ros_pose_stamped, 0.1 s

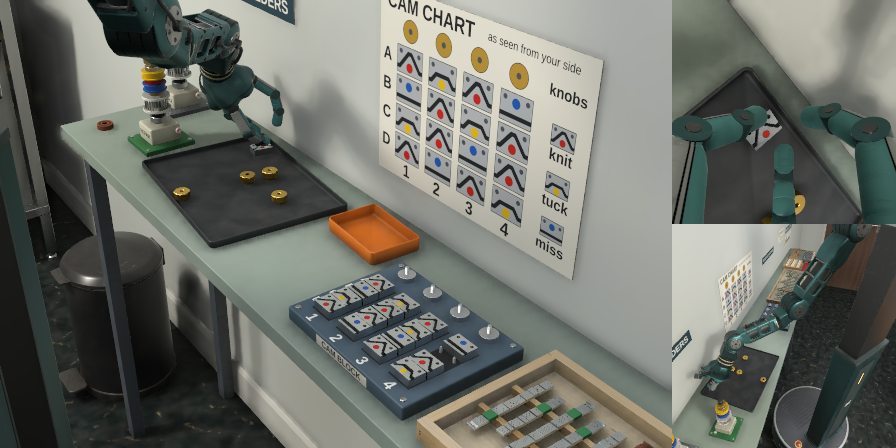R 215 535 49, 48 27 -84, 79 -55 27, 35, tips 0 -26 152, 22 13 152, -22 13 152. Base. Camera 462 -976 729, -7 86 -50, 100 7 -1
pose: {position: {x: 0.2152, y: 0.5345, z: 0.0490}, orientation: {x: 0.833, y: 0.473, z: 0.287, w: 0.002}}
gripper: {position: 0.0346}
thumb: {thumb_x: 0.0000, thumb_y: -0.0257, thumb_z: 0.1522}
index: {index_x: 0.0218, index_y: 0.0126, index_z: 0.1524}
middle: {middle_x: -0.0225, middle_y: 0.0130, middle_z: 0.1520}
base: {forward: 0.0000, left: 0.0000, turn_left: 0.000}

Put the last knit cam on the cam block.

pose: {position: {x: 0.2136, y: 0.5344, z: 0.0476}, orientation: {x: 0.840, y: 0.471, z: 0.270, w: 0.003}}
gripper: {position: 0.0344}
thumb: {thumb_x: 0.0000, thumb_y: -0.0259, thumb_z: 0.1515}
index: {index_x: 0.0217, index_y: 0.0131, index_z: 0.1526}
middle: {middle_x: -0.0222, middle_y: 0.0127, middle_z: 0.1513}
base: {forward: 0.0002, left: 0.0000, turn_left: 0.000}
